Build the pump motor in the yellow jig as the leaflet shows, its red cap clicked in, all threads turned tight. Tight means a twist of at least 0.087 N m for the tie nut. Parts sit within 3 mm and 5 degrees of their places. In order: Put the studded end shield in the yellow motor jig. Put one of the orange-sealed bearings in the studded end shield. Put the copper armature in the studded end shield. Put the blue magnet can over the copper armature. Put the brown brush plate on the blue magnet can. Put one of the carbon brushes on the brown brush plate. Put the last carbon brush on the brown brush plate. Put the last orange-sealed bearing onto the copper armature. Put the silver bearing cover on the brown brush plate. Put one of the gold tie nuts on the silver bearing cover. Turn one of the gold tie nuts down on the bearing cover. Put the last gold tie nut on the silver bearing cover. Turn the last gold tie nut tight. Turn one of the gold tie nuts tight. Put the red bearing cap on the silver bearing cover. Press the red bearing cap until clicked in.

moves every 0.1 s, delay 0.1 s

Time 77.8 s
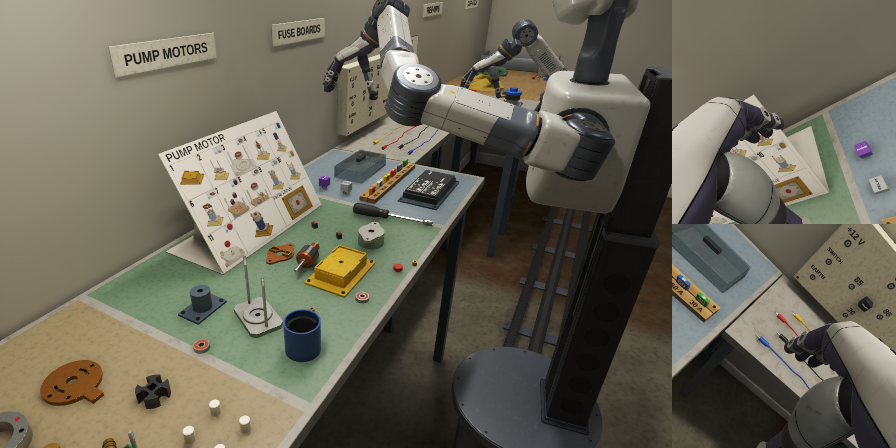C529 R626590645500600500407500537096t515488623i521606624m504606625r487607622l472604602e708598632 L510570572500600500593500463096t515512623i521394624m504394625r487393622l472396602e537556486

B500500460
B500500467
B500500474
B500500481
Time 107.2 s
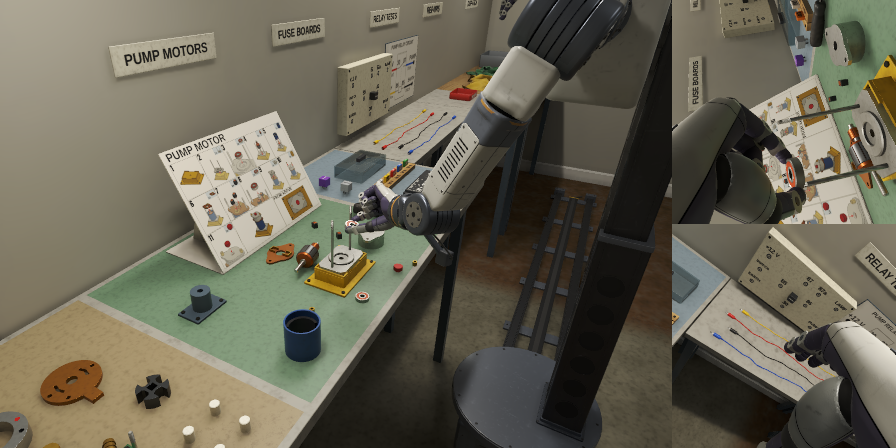C529 R648531648500600500414500551096t515488623i521606624m504606625r487607622l472604602e727538622 L510616456421553532467508406015t514475624i515435626m507455563r490457556l478458551e565515396

L511534517493515499500t501493499i501507499r500501502l500501502
L499534518495511499500
R500500500 L486530517t501494499i501506498m500500501
L479526514t501493499i501507498m500500501
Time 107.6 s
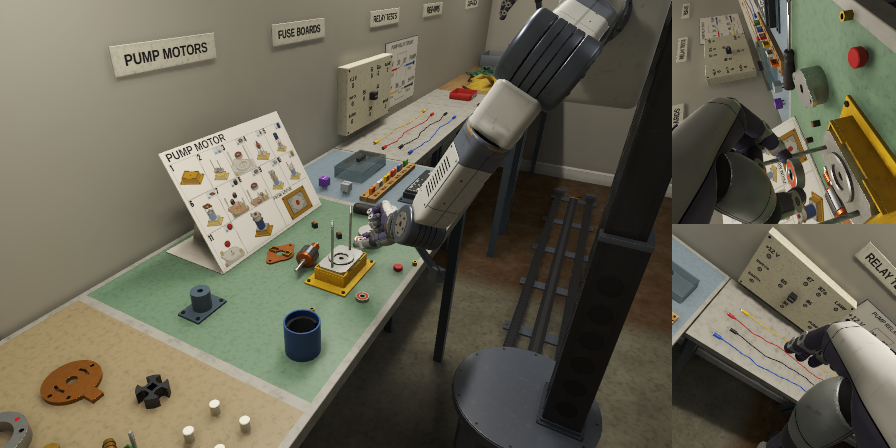C529 R648531648500600500414500551096t515488623i521606624m504606625r487607622l472604602e727538622 L513629462429557542450502413015t514475624i515435626m507456565r490458558l478459553e563526398

L479521512
L483516509t500494499i500506499m500500501r500500501
L491508506
L497503502m500500501l501500501
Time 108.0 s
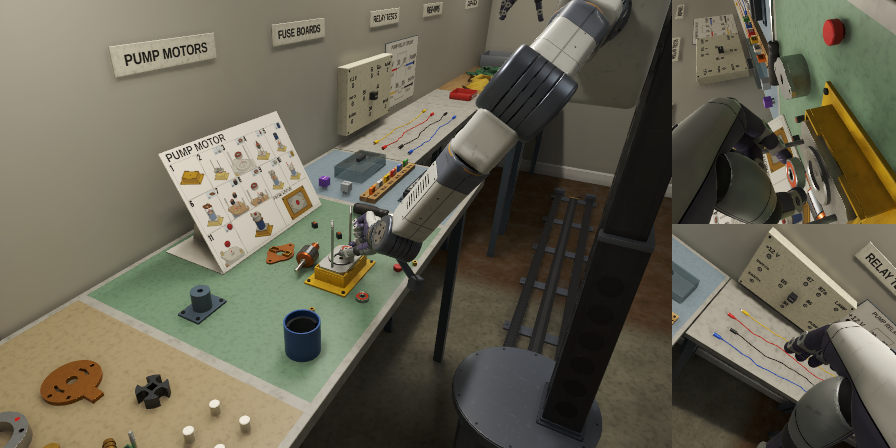C529 R648531648500600500414500551096t515488623i521606624m504606625r487607622l472604602e727538622 L506636467430557542450502414015t514475624i515435626m507456566r490458559l478459553e560537402

L500500500499500500500
hold
hold
L498502501
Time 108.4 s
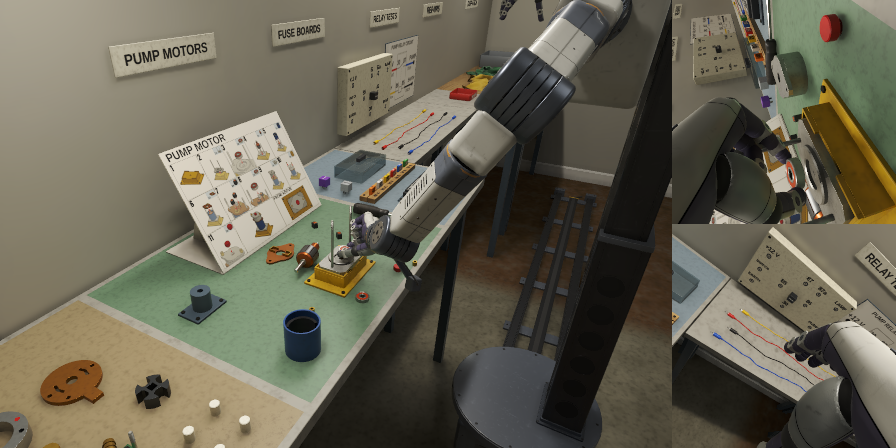C529 R648531648500600500414500551096t515488623i521606624m504606625r487607622l472604602e727538622 L506637467430558542450501414015t514475624i515435626m507456566r490458559l479460554e560538402

L495505502
L494507503
L494506503
L496505502
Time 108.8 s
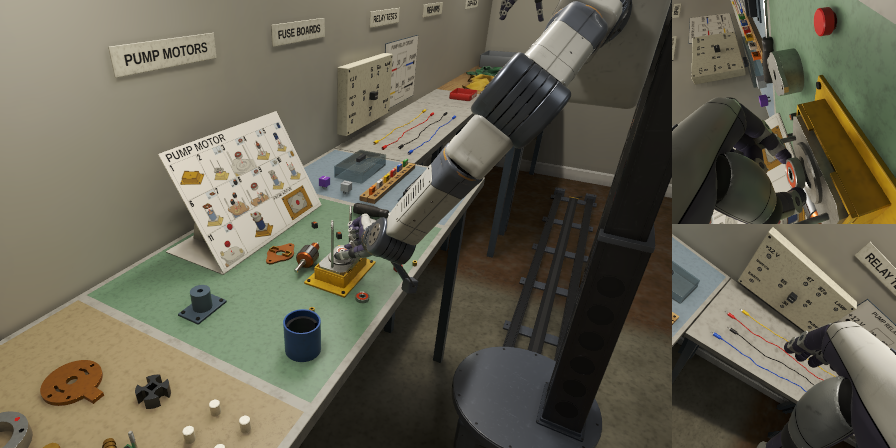C529 R648531648500600500414500551096t515488623i521606624m504606625r487607622l472604602e727538622 L504638468430558542450501414015t514475624i515435626m507456566r490458559l479460554e559539403

L498504500
L501503499
L502502499
L503501499
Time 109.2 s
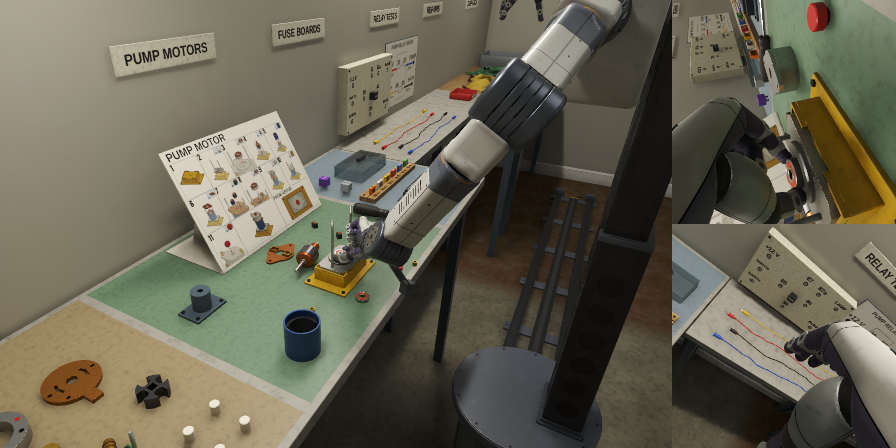C529 R648531648500600500414500551096t515488623i521606624m504606625r487607622l472604602e727538622 L503640468430558542450501414015t514475624i515435626m507456566r490458559l479460554e559541404

hold
hold
hold
Lt501496499i501505499
Lt500499500i500502500
